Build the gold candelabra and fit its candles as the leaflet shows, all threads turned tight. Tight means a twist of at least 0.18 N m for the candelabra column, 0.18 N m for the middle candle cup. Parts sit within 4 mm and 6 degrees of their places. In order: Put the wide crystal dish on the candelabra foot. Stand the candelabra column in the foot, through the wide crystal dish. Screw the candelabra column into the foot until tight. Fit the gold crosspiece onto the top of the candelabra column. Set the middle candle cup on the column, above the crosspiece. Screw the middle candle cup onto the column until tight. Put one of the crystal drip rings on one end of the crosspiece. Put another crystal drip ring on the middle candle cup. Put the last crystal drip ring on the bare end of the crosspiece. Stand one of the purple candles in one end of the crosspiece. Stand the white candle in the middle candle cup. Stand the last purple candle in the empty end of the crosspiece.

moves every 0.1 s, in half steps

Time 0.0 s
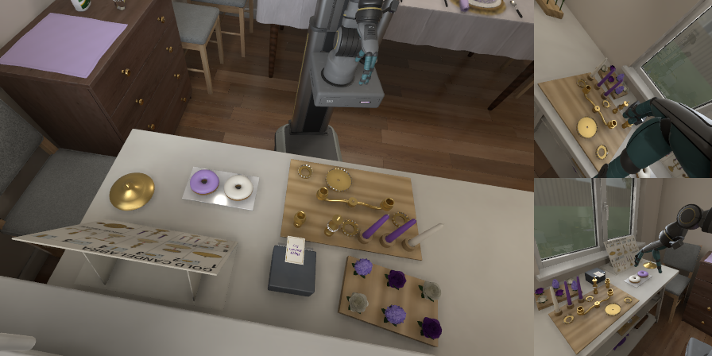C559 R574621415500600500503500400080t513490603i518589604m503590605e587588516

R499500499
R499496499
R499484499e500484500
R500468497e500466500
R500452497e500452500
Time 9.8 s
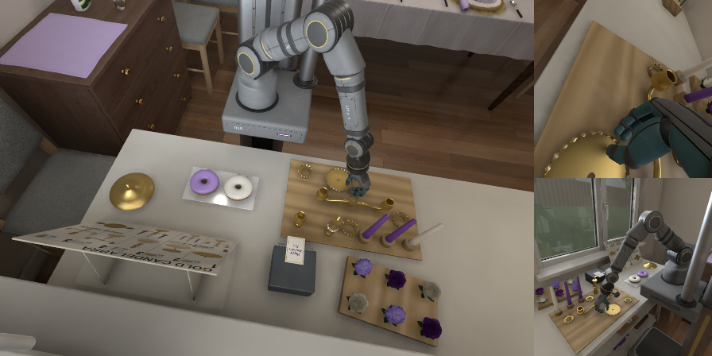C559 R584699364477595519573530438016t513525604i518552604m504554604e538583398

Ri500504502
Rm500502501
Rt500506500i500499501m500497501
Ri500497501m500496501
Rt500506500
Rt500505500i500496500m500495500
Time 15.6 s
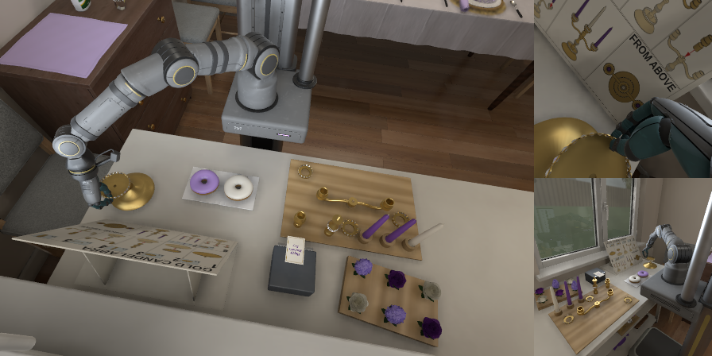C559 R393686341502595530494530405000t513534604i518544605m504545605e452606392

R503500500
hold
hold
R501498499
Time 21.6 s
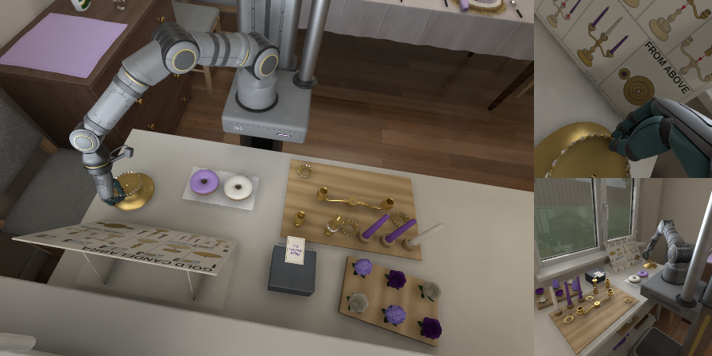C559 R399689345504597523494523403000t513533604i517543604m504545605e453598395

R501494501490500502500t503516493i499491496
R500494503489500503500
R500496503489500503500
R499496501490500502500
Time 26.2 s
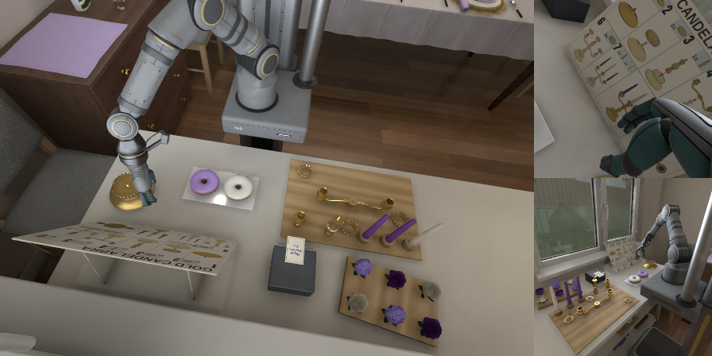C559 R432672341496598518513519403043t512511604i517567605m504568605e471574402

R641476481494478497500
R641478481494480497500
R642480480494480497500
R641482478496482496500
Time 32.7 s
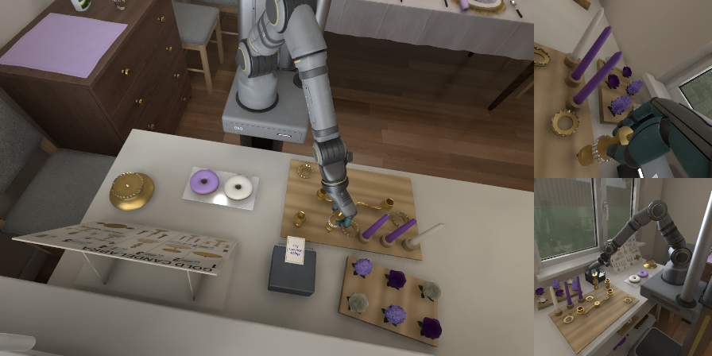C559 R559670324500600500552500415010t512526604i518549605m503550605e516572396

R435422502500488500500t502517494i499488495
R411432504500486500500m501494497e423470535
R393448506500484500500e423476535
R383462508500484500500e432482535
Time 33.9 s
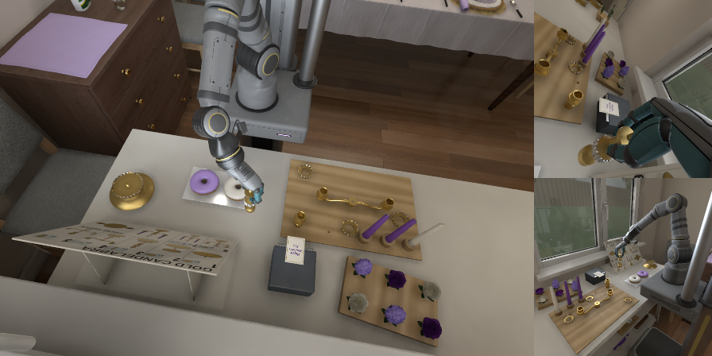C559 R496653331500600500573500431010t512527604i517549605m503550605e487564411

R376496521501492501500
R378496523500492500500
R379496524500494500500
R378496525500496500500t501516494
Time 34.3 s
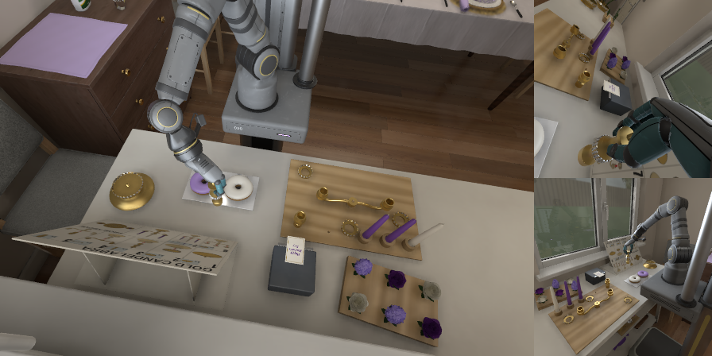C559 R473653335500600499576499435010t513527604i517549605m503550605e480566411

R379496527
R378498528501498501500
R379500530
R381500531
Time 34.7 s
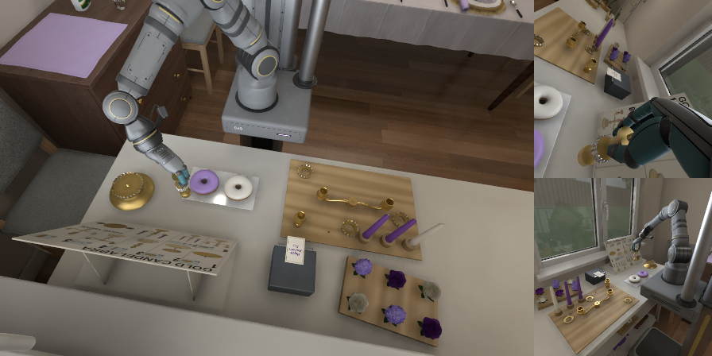C559 R450653341500600500577500436010t512526604i517549605m503550605e471570410

R382502532
R381504534499502501500
R382510535
R384514536500504500500
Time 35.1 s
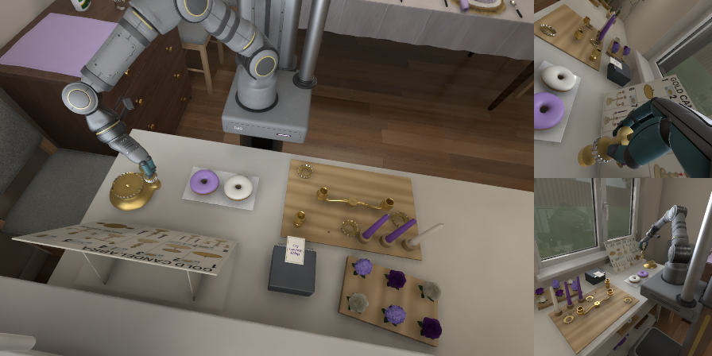C559 R427654348500600499576499435010t512526604i517549605m503550605e461577410

R385520535500504500500
R388526535500506500500
R396534532501506501500
R410542528500506503500
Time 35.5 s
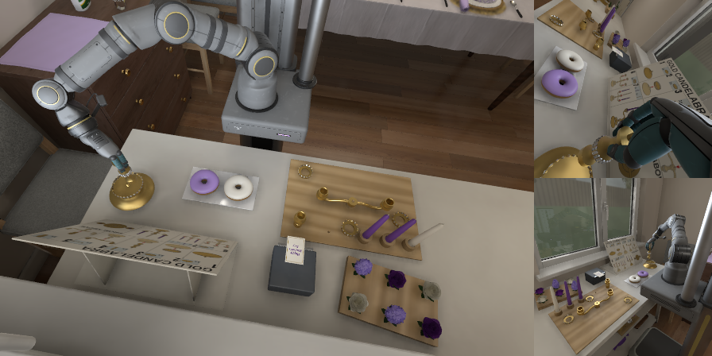C559 R407660354501600500574499433010t512526604i517549605m503550605e450589409

R434546521500504503500
R458546513
R482534505500502500500
R494518500
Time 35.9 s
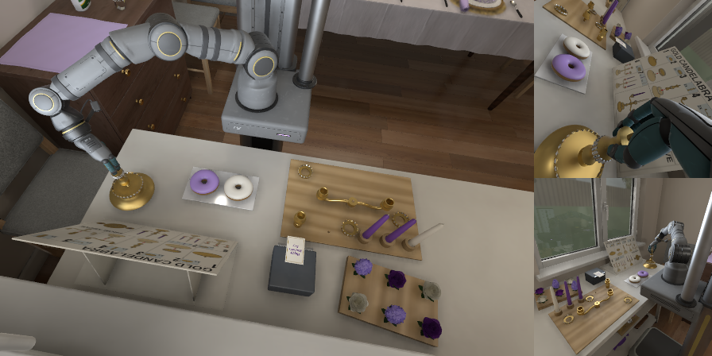C559 R399668357500600500573500431010t512526604i517549605m503550605e444600408

hold
hold
Rt500516495
hold
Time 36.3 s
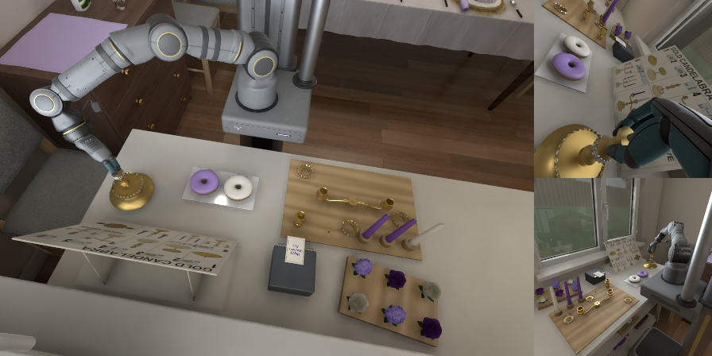C559 R399668357500600500572500431010t512526604i517549605m503550605e444601408

hold
hold
R504496498
hold
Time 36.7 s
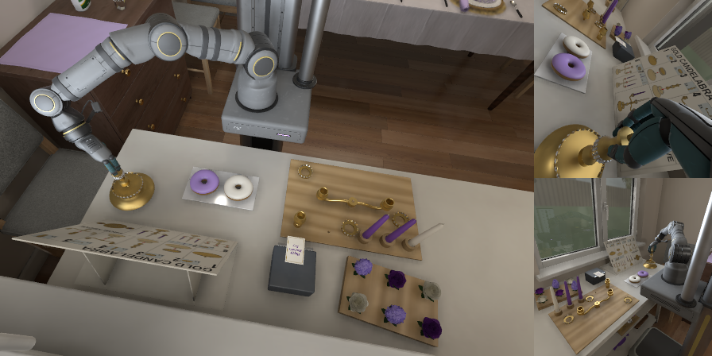C559 R399668356500600500572500431010t511526604i517549605m503550605e444600408

hold
hold
hold
R501500501497500500500
R501502501496500499500
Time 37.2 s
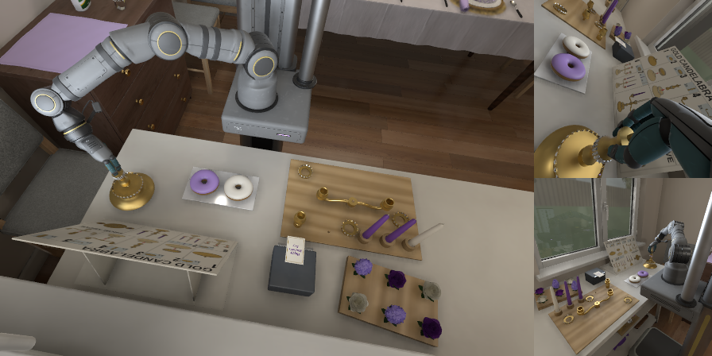C559 R400668357500600499572499431010t511526604i517548605m503550605e444600409

R501502501496500499500
R501502501496500499500
R501502501
R501502501
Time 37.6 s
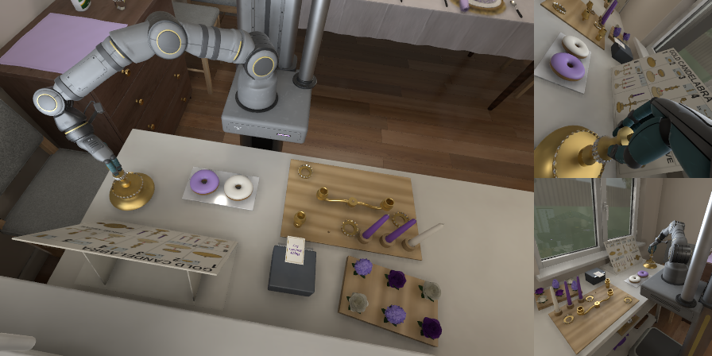C559 R400669357501600497572497431010t511526604i517548605m503550605e444600410

R500506500
R500510500
R500510500
R500508500
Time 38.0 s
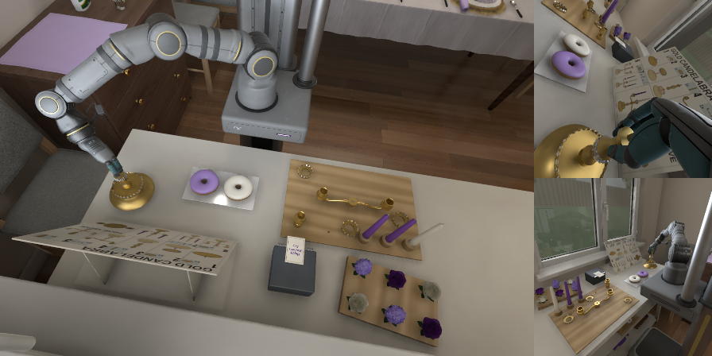C559 R400671357501600497572497431010t511526604i517548605m503550605e443601410

R500504500
hold
hold
R501498499500508500500
R501498499500518500500t502516495m500493497
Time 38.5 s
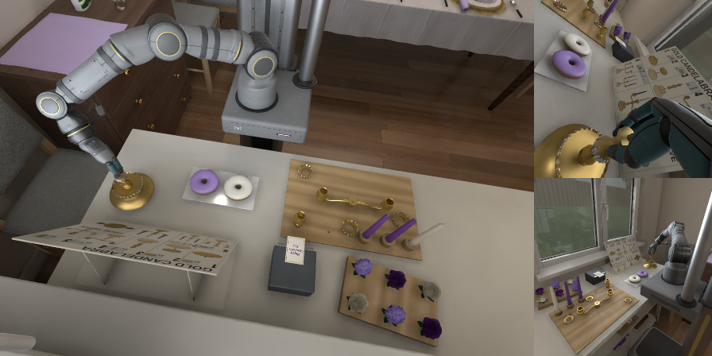C559 R400672357501600497572497430010t511526604i517548605m503550605e443601410

R501498499500536500500
R501498499501554501500
R500498497503576500500
R500498497503592500500
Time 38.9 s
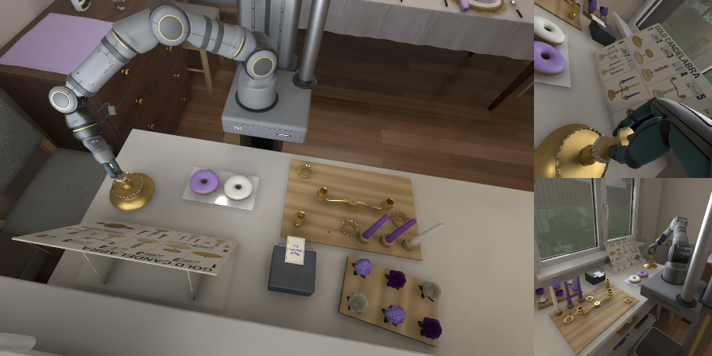C559 R400672357500600497546498411010t511526604i517548605m503550605e447591413

R497498497503602500500
R497498497503606500500
R496498499504606498500
R497500500504604498500
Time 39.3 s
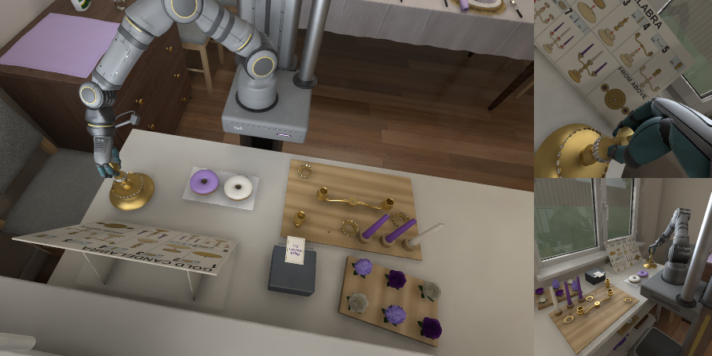C559 R400672356500600499479499402010t511526604i517548605m503550605e457579415

R497500500503604500500
R499502501503604500500
R497502503501596501500
R497504503501588501500
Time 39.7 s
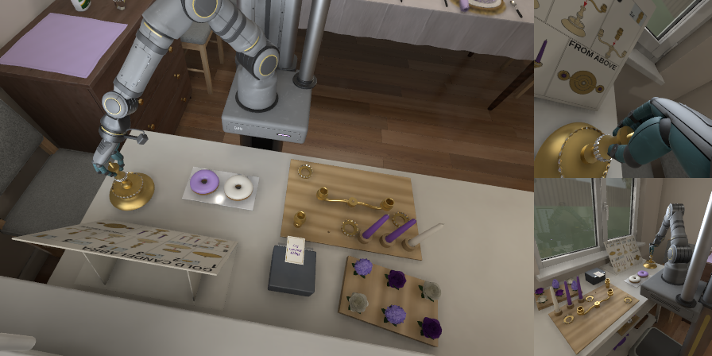C559 R400672356501600500423501436010t512527604i517549605m503550605e469574405

R499504504503584500500e602536373
R499504504503588500500
R499502504503594500500
R497500503504600501500
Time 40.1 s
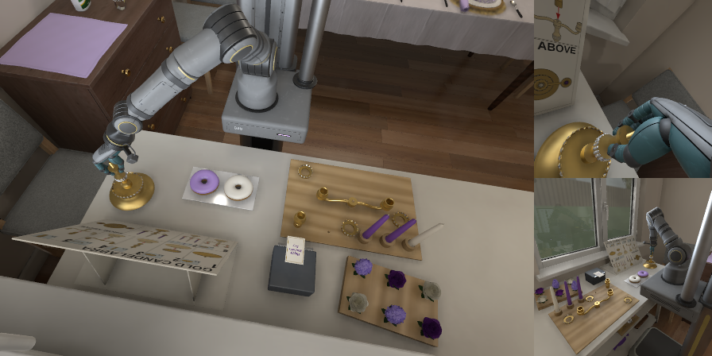C559 R399672356502600499401501488010t512527604i518550605m503550605e489584381

R499498501504604501500
R499498501504604501500
R500500503504606501500
R500500503503606500500
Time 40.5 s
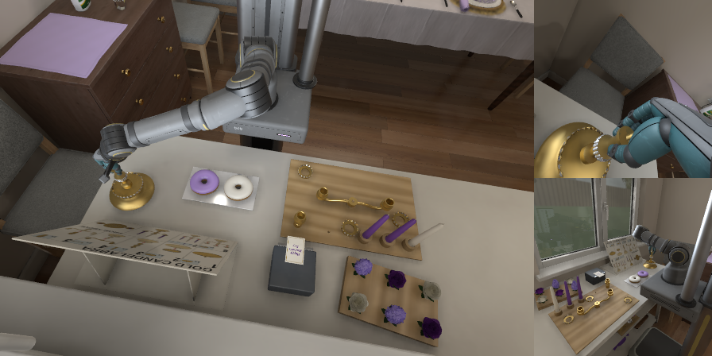C559 R399672356501600499415501553010t512527604i518549605m503550605e495608368

R500500503501602501500
R500500503500590500500
R503500503500570500500
R503498503501542499500
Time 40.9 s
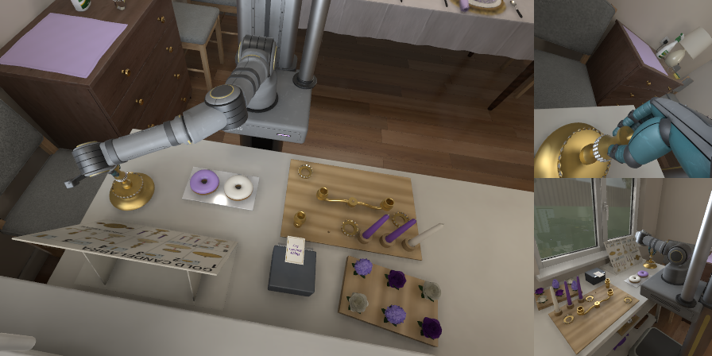C559 R399672356500600500459500591010t511527604i518549605m503550605e482617369

hold
hold
hold
R501500501499498499500t501510497i500492497m501495498
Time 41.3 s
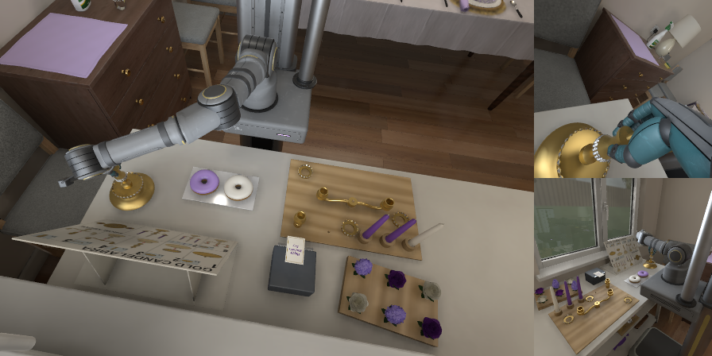C559 R399672356500600501467499594010t512526604i518549605m503550605e479618369

Rt500502499i500498499m500499499
R503500500499494499500t500499500i500501500m500501500
R503502500500488500500t500499500i499502500m500502500
R503506500500470500500t500499500i499502500m500502500
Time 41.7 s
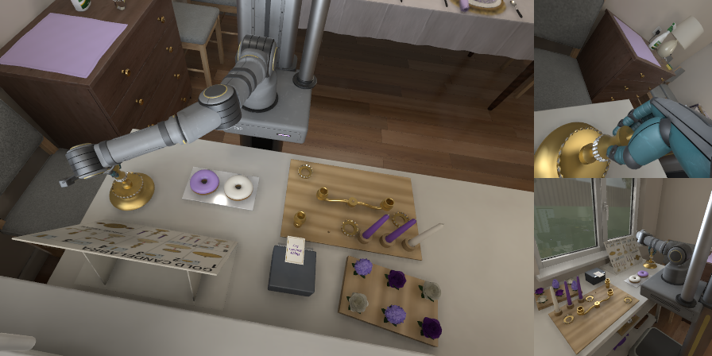C559 R399672356500600500464500593014t512525604i518551605m503551605e480618369

R501508499500450500500t500498500i500502500m500503500e556488487
R501512499499424499500t500493500i500509500m500508500e577478487
R501514499497402500500t500488500i500516499m500513500
R501518499499388501500m500512500
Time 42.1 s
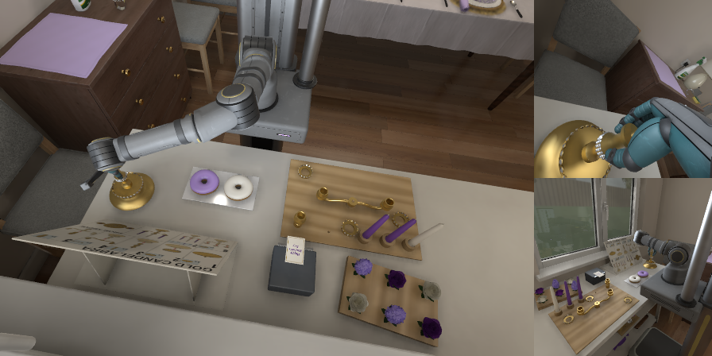C559 R399674356501600499427501568027t512519604i518559605m503558605e492613367

R501518501501384501500t501493500i500508500
R501518501501384501500m501504500
R500516503500388500500
R500508500499402501500i500499500
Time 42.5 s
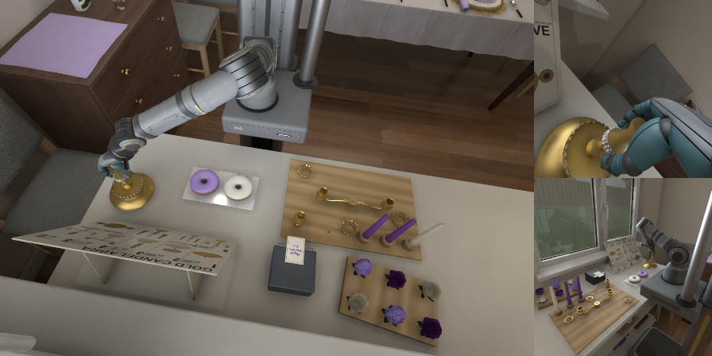C559 R400679356502600500400502500042t513512604i517567605m503567605e491592375

R499498499499416501500
R500496497499424501500
R499494499499428501500e394458628
R497492497499430501500
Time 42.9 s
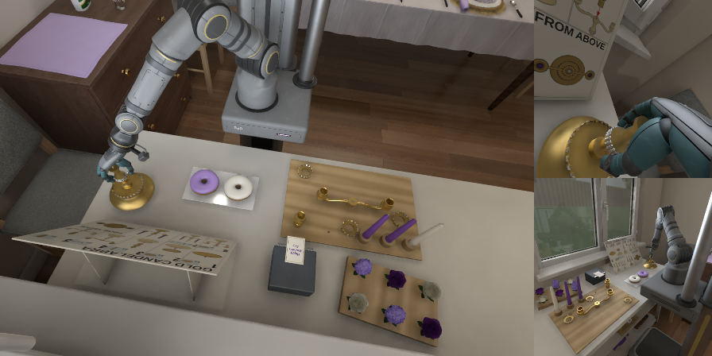C559 R400679356501600501413501450042t513512604i517567605m504567605e470577398

R497494497499430501500
R496494499497422500500e427514593
R494496500499406499500
R496498502499392499500
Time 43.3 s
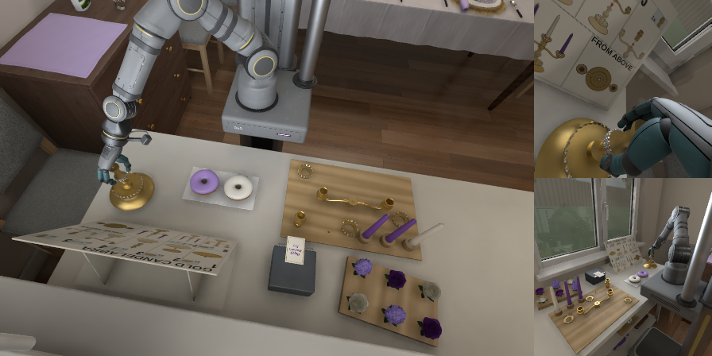C559 R400678356499600501449501414042t513512604i517567605m504567605e457578415

R497500503499384499500
R497502503499384499500
R499502504500384497500
R499502504500392497500
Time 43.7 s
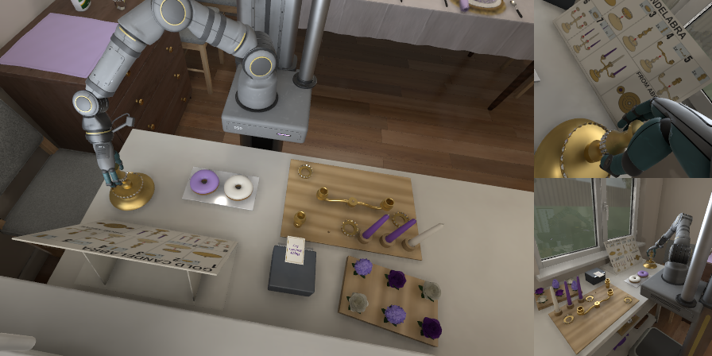C559 R399678356499600500522500402042t513512604i517567605m504567605e447590418

R500502503501408499500
R501502501501434499500
R501500501501466499500
hold
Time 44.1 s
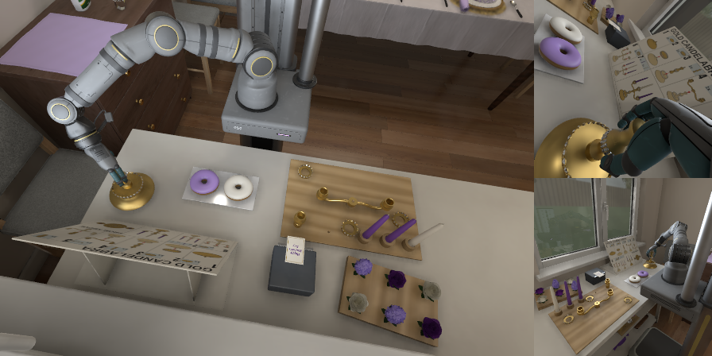C559 R399678356500600500564500423042t513512604i517567605m504567605e442602413

R500500500
hold
Rt500502500i500498500m500498500
Rt500505500i500495500m500495500
R501500499500502500500t500505500
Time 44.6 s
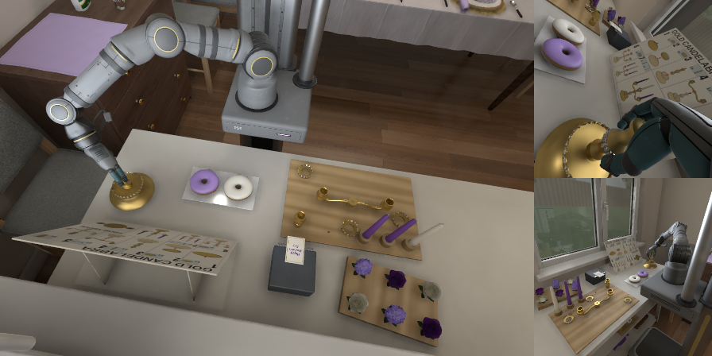C559 R399678357500600500564500423039t513513604i517565605m504565605e442602413

R501498499500504500500t500505500i500496500m500495500
R500498500499506501500t500504500i500496500m500495500
R500500500499508501500t500504500i500496500m500495500
R500500500500514500500t500504500i500496500m500495500
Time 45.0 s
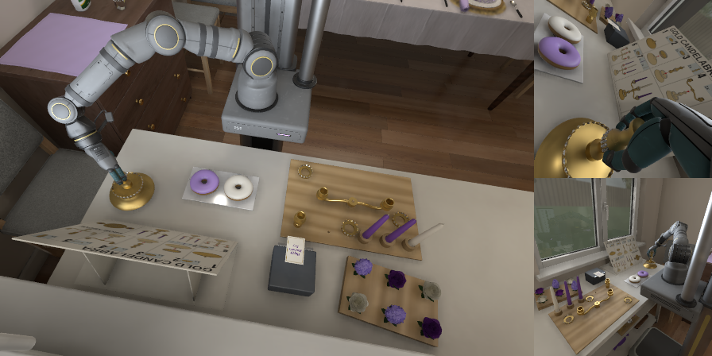C559 R399678356500600500561500421029t513518604i517560605m504559605e442601414

R501500499500530500500t499500500i501500500m499500500
R501500499500550500500t500506499i500497499m500499499
R501500499500576500500t501512497i500493498m500497498
R501498499500598500500t503517496i499491498m500495499
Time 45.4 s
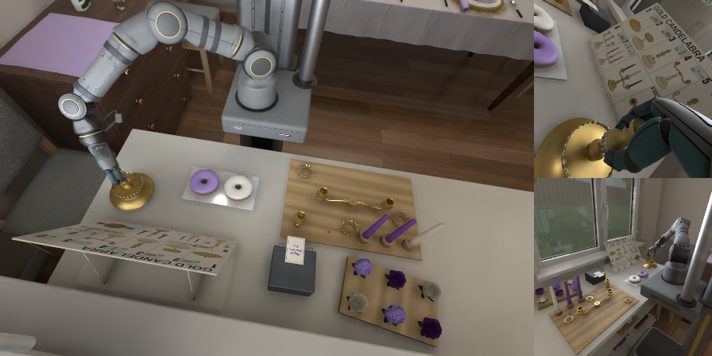C559 R399678356500600500535500406027t512519604i518558605m503558605e445593417

R501498499500610500500m500496499
R500498497500612500500t503516496i499491498m500495499
R501500496500612500500i500490498
R501500496500612500500t503516496
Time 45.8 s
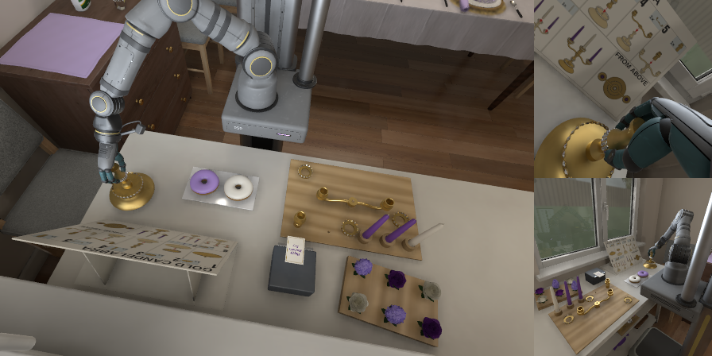C559 R399678356500600500464500407025t512520604i518558605m503557605e453581418

R503500497500600500500
R503502497500584500500
R503502497501572499500
R501504499501568499500e596514376
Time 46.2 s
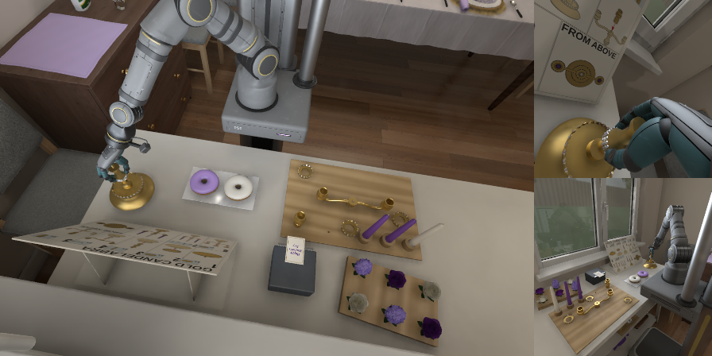C559 R399678356501600500418501443025t512521604i519558605m503558605e466576404

R501502496503568500500e607538370
R500502497501570501500
R500502497504578501500e617596374
R498500496503592500500
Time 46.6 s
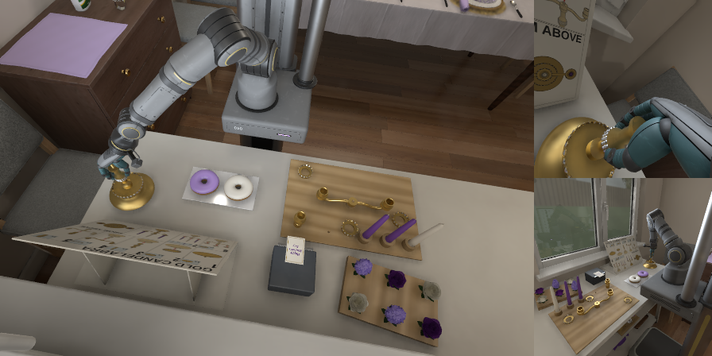C559 R399678357501600499401501486025t513520604i519558605m503557605e486586381

R498498496504606501500
R500498494503612503500
R500500494503614503500
R498500496503614500500
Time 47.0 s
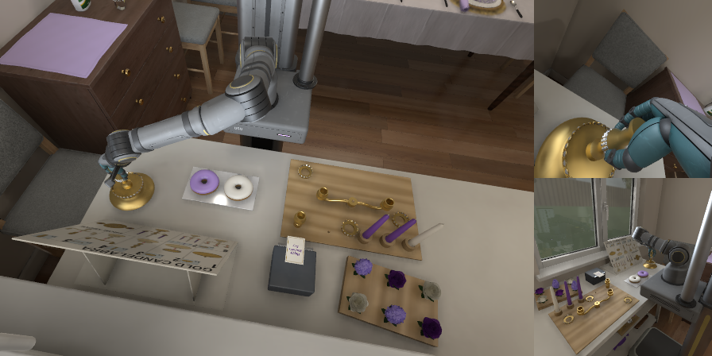C559 R399678356501600498415501553025t511520604i519558605m503557605e495611367

R499500499503606500500t505516496i498490497
R499500499503592500500
R500500500503566500500
R501500499504536498500
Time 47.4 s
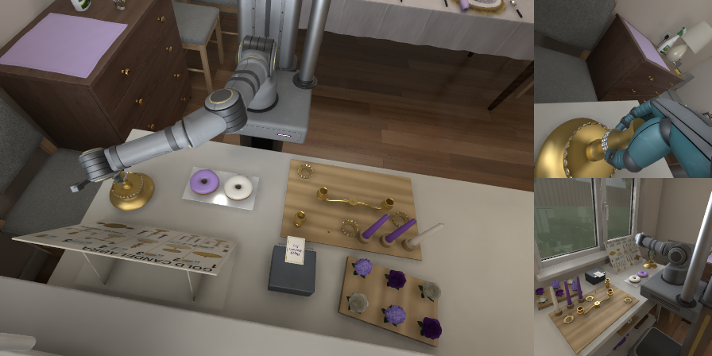C559 R399678356500600499461501592025t512520604i517558605m503557605e481620369

hold
R501500499501502499500
hold
hold
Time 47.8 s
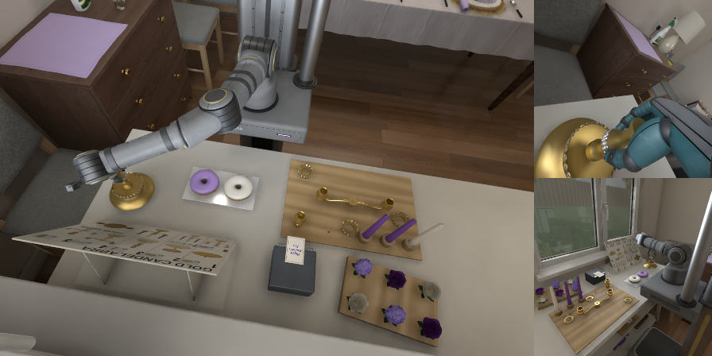C559 R399678356500600499467501594025t512520604i517558605m503557605e479621369

Rt504513497i500492498m501496499
R500500497501496499500t501505499i500497499m500498499
R500500497501494499500t500499500i500501500m500501500
R500500497501488499500t500499500i500501500
R500500497501472499500t500498500i500502500m500502500
